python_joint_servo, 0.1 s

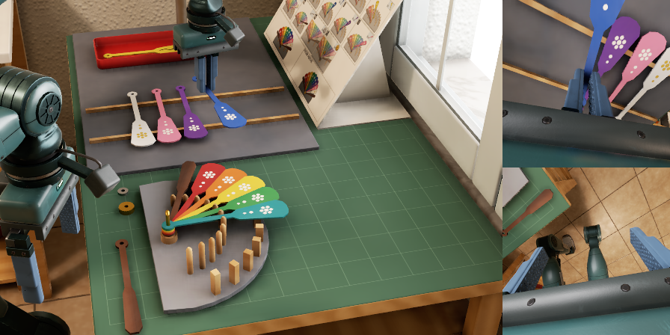R joints 107 45 -88 115 -72 98 -109, 386 -158 196, 0 0 -100, 0 -100 0, 110. L joints 103 75 -105 90 94 -89 -42, 436 471 82, -3 0 -100, -83 -56 2, 9. Torso joints 246. Base. Camera 715 -800 808, -12 81 -58, 99 15 0
right.servo_j([1.876, 0.782, -1.531, 2.003, -1.265, 1.708, -1.894])
right.gripper.move(0.110)
left.servo_j([1.792, 1.313, -1.833, 1.563, 1.634, -1.552, -0.729])
left.gripper.move(0.009)
torso.move(0.246)
base.move(0.000, 0.000, 0.000)

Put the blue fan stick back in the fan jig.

right.servo_j([1.875, 0.782, -1.531, 2.003, -1.266, 1.707, -1.894])
left.servo_j([1.776, 1.241, -1.803, 1.625, 1.675, -1.560, -0.432])
left.gripper.move(0.000)
